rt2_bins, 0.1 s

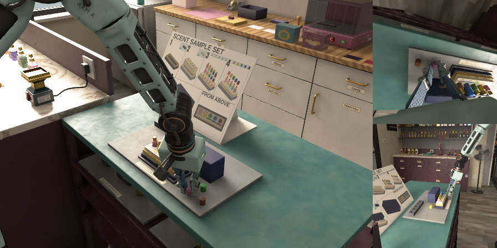R 531 -104 38, 27 17 -95, -56 83 -1, 15. Camera 90 -673 645, 52 69 -50, 80 -60 1

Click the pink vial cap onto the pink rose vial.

0 128 128 130 128 128 128 242
